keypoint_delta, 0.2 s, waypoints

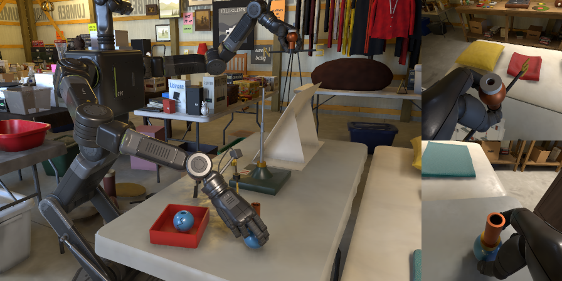R 106 468 773, 40 89 22, 49 0 -87, 57, tips 15 11 124, 24 82 126, 6 84 125, -10 41 60, -22 40 55. L 314 23 1358, 9 85 -52, -99 0 -17, 20, tips 15 -29 124, 24 -63 125, 6 -65 125, -10 -43 56, -22 -42 51. Base. Camera 510, 0 27 96, 100 1 0

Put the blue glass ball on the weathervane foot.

R500510500495499510505499489t500496500i500505500m501508499r500500503l501499503 L500500500515499503486499498t502480493i497512496m500509497r500501500l501500500 B500500500
